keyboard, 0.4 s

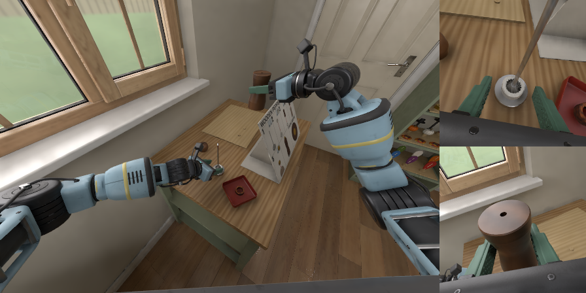R 125 191 478, -66 34 68, 72 0 70, 46. L -23 512 409, 54 61 58, 73 0 -68, 60. Base. Camera 567, 0 69 72, 100 0 0

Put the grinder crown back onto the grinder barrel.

R> a56 f47 s21 q4 x10 L> a62 r10 w28 q8 j1 z18
